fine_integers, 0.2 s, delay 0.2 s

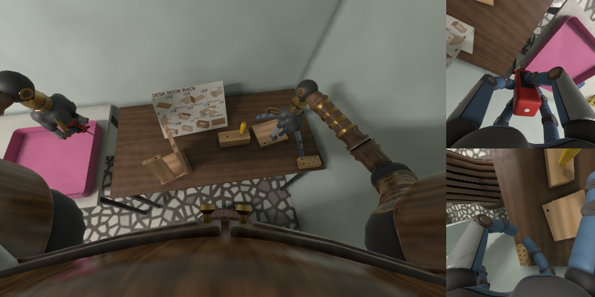R 563 -266 234, -23 18 -96, 60 -74 -29, 20, tips 0 -20 163, 145 0 158, 0 19 163, -146 0 158. L 504 623 419, 19 17 -97, -98 8 -18, 31, tips 0 25 176, 15 -12 173, -21 -25 176, -34 13 179. Base. Camera 97 4 1079, 42 1 -91, 2 -100 0
56287,-26617,23427,-27089,-9757,2312,1998,0,-2011,16328,14538,-18,15772,33,1947,16274,-14595,-13,15751,50412,62269,41883,-19700,21022,-138,3107,0,2538,17556,1460,-1161,17257,-2121,-2529,17582,-3417,1272,17868,0,0,0

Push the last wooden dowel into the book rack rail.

56143,-35512,18922,-27925,-9799,2464,2010,0,-2016,16322,14565,-20,15747,33,1959,16270,-14587,-14,15758,50385,62258,41981,-19693,21014,-121,1595,500,-262,15755,-1239,-263,15353,-927,1474,14976,2181,572,13465,13,-17,-4
